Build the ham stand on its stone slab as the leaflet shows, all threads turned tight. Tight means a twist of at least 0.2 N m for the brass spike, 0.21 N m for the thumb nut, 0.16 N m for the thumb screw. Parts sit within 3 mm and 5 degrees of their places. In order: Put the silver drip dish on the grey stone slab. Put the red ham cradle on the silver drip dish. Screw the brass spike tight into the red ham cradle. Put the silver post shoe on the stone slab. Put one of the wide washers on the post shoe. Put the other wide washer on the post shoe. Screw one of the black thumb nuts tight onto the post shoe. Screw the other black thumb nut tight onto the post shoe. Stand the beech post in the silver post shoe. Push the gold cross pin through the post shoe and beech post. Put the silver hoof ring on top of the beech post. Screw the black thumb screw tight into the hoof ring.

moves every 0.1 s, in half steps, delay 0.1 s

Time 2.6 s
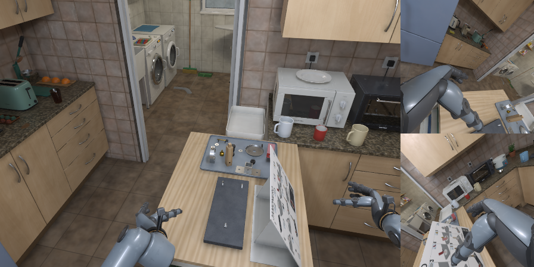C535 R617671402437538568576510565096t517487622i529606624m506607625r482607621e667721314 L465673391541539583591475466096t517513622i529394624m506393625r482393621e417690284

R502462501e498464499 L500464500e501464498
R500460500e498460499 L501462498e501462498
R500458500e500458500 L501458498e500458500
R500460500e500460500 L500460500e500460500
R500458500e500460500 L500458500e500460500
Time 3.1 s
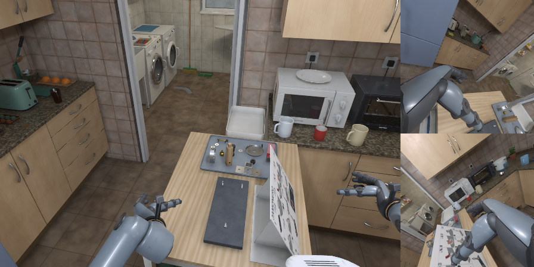C535 R617660402437538568576510565096t517487622i529606624m506607625r482607621e667710314 L465662391541539583591475466096t517513622i529394624m506393625r482393621e417679284

R500456500e500456500 L500456500e500458500
R500458500e500458497 L500458500e500458500
R500458500e498458499 L500458500e501456498
R500454500e500456500 L500454500e501454498
R500452500e502454501 L500452500e500454500
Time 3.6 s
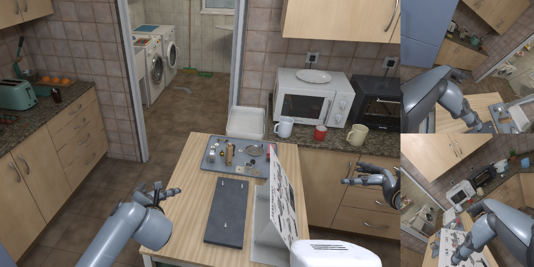C535 R617648402437538568576510565096t517487622i529606624m506607625r482607621e667698314 L465651391541539583591475466096t517513622i529394624m506393625r482393621e417667284

R501458498e500458500 L500456500e500458500
R500460500e500462500 L500460500e500460500
R500462500e498462499 L500462500e501462498
R500458500e501458498 L500460500e500460500
R500460500e501460498 L500460500e500460500
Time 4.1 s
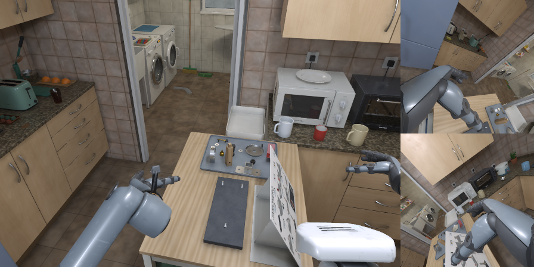C535 R617637402437538568576510565096t517487622i529606624m506607625r482607621e667687314 L465639391541539583591475466096t517513622i529394624m506393625r482393621e417656284

R500462500e498462499 L500462500e501462498
R500458500e500460500 L500458500e500458500
R500456500e500456500 L500456500e500458500
R500458500e500458500 L500458500e500458500
R500458500e500460500 L500458500e501458498
